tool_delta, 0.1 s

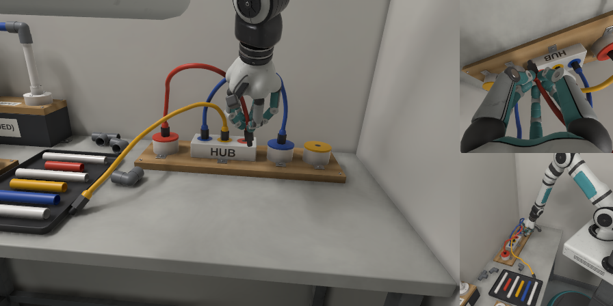R 48 186 614, 1 91 41, -23 -40 89, 17, tips 0 -16 146, 15 -5 146, 11 13 147, -11 13 147, -15 -5 146. Base. Camera 321, 2 39 92, 100 -4 0

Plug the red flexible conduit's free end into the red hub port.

R493528514488505510485t500500500i500500500m486498495r512498496l501501500 B500500500
